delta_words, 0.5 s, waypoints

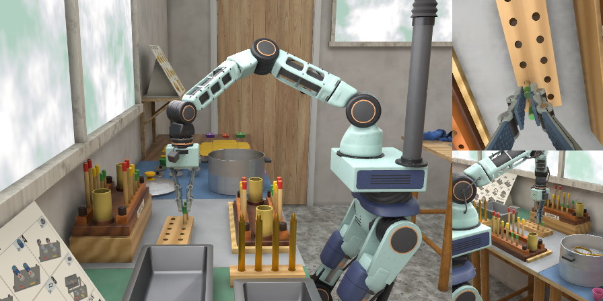R -126 450 1313, 1 100 0, -100 1 -3, 10. Base. Camera 541, 0 21 98, 100 0 0

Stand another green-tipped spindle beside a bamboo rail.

R right 12 up 55 away 6 close 10
